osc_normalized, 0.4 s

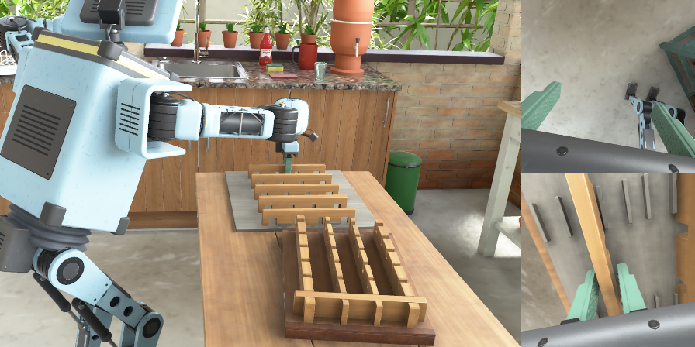R 629 -236 31, 0 0 -100, -67 -74 0, 24. L 409 437 240, 0 0 -100, 0 -100 0, 110. Base. Camera -777 -1238 706, 73 58 -37, 64 -77 5

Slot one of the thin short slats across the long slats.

[0.001, -0.001, -0.023, 0.010, 0.010, 0.000, 1.00, 0.000, 0.000, 0.000, 0.000, 0.000, 0.000, -1.00, 0.000, 0.000, 0.000]
